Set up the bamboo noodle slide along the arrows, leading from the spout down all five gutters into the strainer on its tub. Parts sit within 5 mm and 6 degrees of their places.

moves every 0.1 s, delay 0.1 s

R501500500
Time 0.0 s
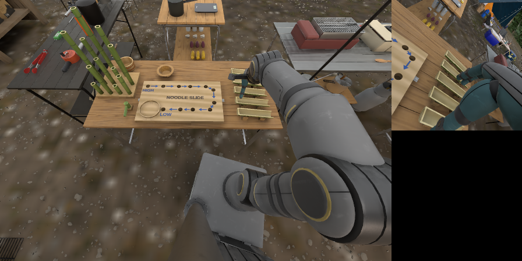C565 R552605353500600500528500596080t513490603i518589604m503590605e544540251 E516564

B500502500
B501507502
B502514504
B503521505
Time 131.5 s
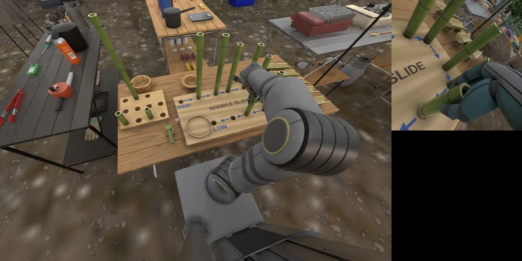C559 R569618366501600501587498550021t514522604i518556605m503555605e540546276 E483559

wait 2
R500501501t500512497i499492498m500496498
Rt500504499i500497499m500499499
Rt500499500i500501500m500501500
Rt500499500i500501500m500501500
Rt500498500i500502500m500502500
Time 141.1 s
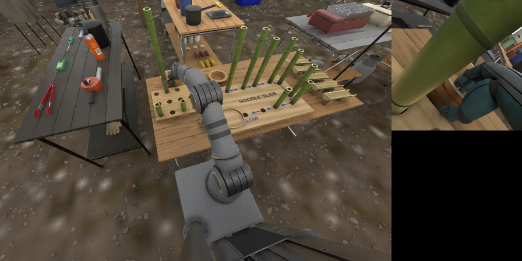C559 R464637423493599514458485589028t513520604i518561605m503560605e508571325 E483559

Rm500496500
Rt500504500i500496500m500496500
Rt500503500i500496500m500496500
Rt500503500i500496500m500496500
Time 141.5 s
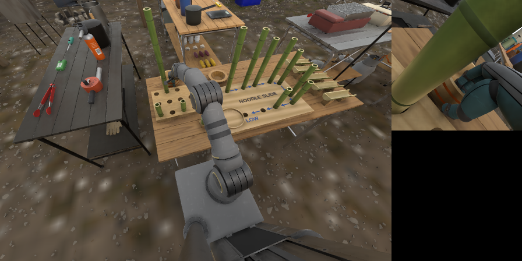C559 R464638423494599513458485589020t513524604i518557605m503556605e508571325 E483559

Rt500503500i500496500m500496500
Rt500503500i500496500m500496500
Rt500503500i500496500m500496500
Rt500504500i500496500m500495500
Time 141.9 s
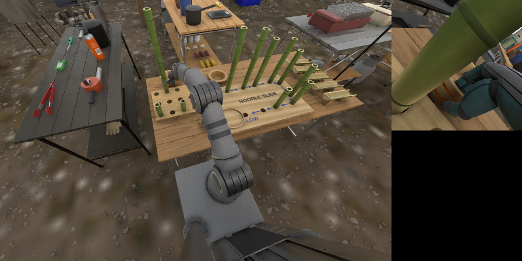C559 R464637423494599513458485589012t513527604i518552605m503551605e508571325 E483559

Ri500496500m500495500
Rt499504500i500495500m500495500
Rt499504500i500495500m500495500
Rt500499500i500495500m500501500
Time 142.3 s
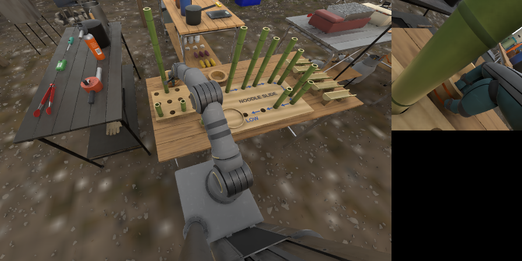C559 R464637423494599514458485589003t513531604i518547605m503547605e508571325 E483559

Rt500503499i500498499m500498499
Rt501509497i499496498m501497498
Rt501514495i499494497m501495498
Rt501514495i499493497
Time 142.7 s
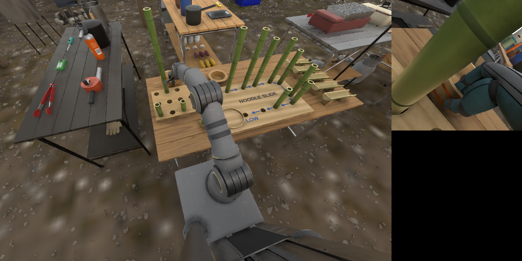C559 R464637423494599513458485589002t513531605i518545605m503546605e508571325 E483559

Ri499492497m500495498
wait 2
R501493499503500501500t502513495
R501486499506500503500
R503475497509503504500
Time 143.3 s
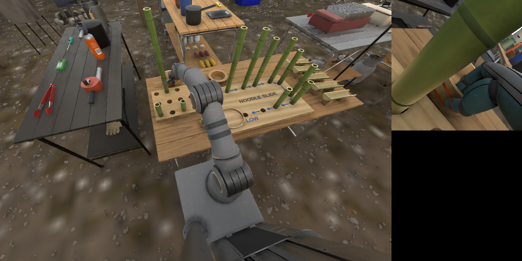C559 R464636422493599515458483589000t513532604i517545605m504546606e508571324 E483559

R505469495509507504500
R510466490506513502500
R515468485503518501500
R521473480501522500500
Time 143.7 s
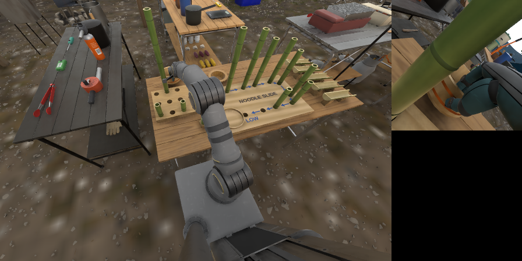C559 R466627421491597524467474591000t513533604i517545606m504546606e508564318 E483559

R526478476501524500500
R530484472501525500500
R532488470500526500500
R534491468500526500500
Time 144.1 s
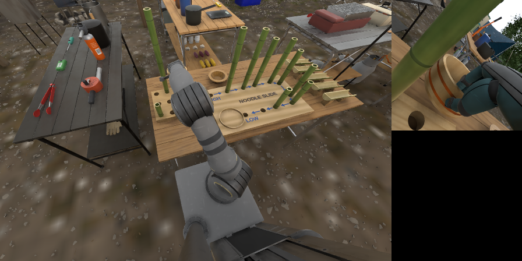C559 R474620412498596527492473596000t513533604i517545606m504546606e498558304 E483559

R535493467500526500500
R535495466500525499500
R535495465500525499500
R536496465500525499500
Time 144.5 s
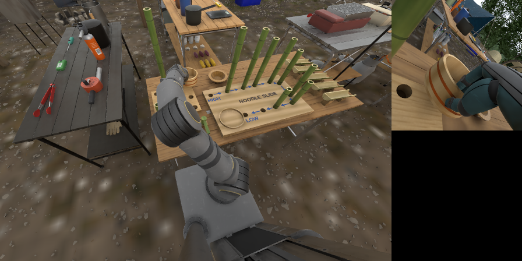C559 R486618401505596526521474594000t513533604i517545606m504546606e490557291 E483559

R536497464500526499500
R537498464500526499500
R536498464500526499500
R537498464500525499500e484515476
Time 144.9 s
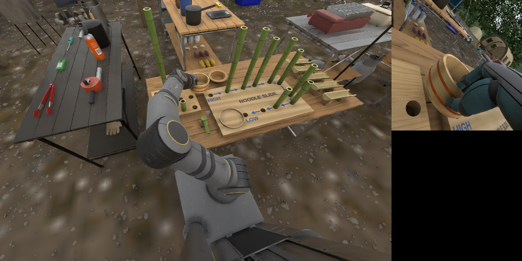C559 R498618389513596523547474584000t513533604i517545606m504546606e484559280 E483559

R536498464500525499500t501512496i500491496m500494497
R536499464500525499500
R536499465500526499500
R536499466499526499500
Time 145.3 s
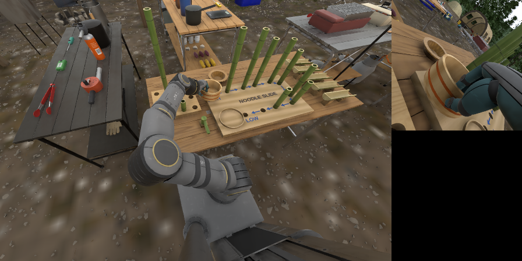C559 R509617378518596520567473570000t513533604i518545605m503546606e480563272 E483559

R535500466499526499500
R534501467499525499500
R533503468500525499500
R531505470500525500500
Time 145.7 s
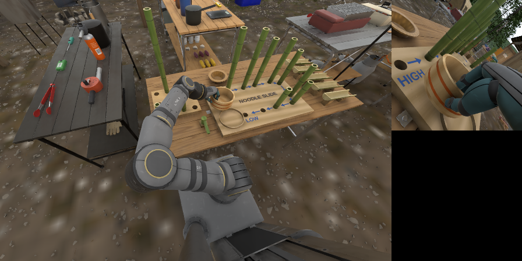C559 R522617365524596512586473544000t513533604i518545605m503546606e477567269 E483559

R529507473500525500500
R524511478499523500500
R519514483499521499500
R512516489499516499500
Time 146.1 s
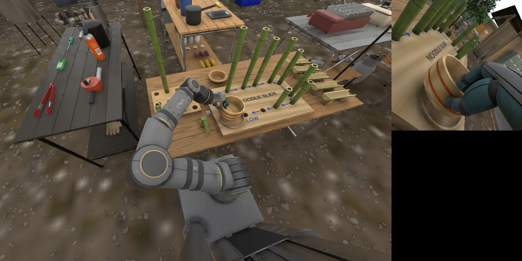C559 R532620356526596505595474518000t513533604i518545605m503546606e474571270 E483559

R507515494500511499500
R504510498
hold
R501501500
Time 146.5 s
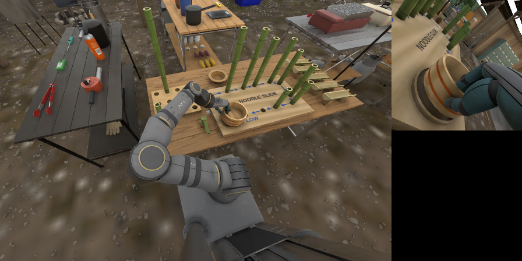C559 R534625353527596502596473506000t513533604i518545605m503546606e472575274 E483559

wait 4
R500500501
hold
hold
R499503504500500498500
R499506506500500495500
